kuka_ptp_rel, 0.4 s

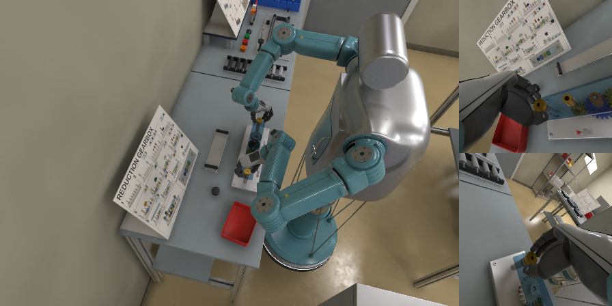R joints 90 16 -114 87 109 -96 -148, 367 -143 106, 0 0 -100, -82 -58 0, 31, tips 15 24 125, 21 70 126, 4 70 126. L joints 63 35 -94 130 24 -107 115, 367 137 104, 0 0 -100, -91 -41 0, 31, tips 15 -24 125, 21 -70 126, 4 -69 125. Torso joints 409. Base. Camera 342 798 1180, 9 -56 -82, -97 -23 5

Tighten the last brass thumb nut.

R: PTP_REL {A1 -0.34, A2 0.39, A3 0.37, A4 -0.63, A5 0.75, A6 0.28, A7 1.41}
R: GRIP(6.2)
R: SET_thumb({thumb_x 0.2, thumb_y 5.7, thumb_z 0.0})
R: SET_index({index_x 0.0, index_y -4.8, index_z 0.0})
R: SET_middle({middle_x 0.0, middle_y -8.9, middle_z -0.4})
L: PTP_REL {A1 0.46, A2 0.89, A3 -0.57, A4 0.52, A5 -0.48, A6 1.85, A7 -1.79}
L: GRIP(18.9)
L: SET_thumb({thumb_x 0.1, thumb_y -1.6, thumb_z 0.1})
L: SET_index({index_x 0.0, index_y 5.7, index_z 0.0})
L: SET_middle({middle_x 0.0, middle_y 7.8, middle_z -0.1})
